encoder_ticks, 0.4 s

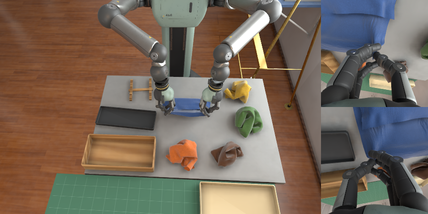R joints 111 16 -112 80 -64 15 67, 654 -49 888, 20 14 -97, -1 99 14, 0, tips 0 -7 144, 23 -3 143, 0 9 149, -23 -7 143. L joints 114 27 -117 87 -62 14 60, 656 144 887, 23 -12 -97, 4 99 -12, 0, tips 0 6 144, 23 5 143, 0 -10 149, -23 8 143. Torso joints 608. Base. Camera 1269 -16 1870, -54 -6 -84, -5 100 -4
3306,2228,769,2956,1317,2217,2808,0,0,-7,144,23,-3,143,0,9,149,-23,-7,143,3344,2357,711,3033,1347,2209,2726,0,0,6,144,23,5,143,0,-10,149,-23,8,143,608,0,0,2048

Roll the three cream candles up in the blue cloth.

3324,2252,783,3014,1312,2188,2836,0,0,7,137,23,-3,143,0,-7,142,-23,-6,143,3363,2381,721,3086,1344,2185,2749,0,0,-8,137,23,4,143,0,7,143,-23,8,143,608,0,0,2048
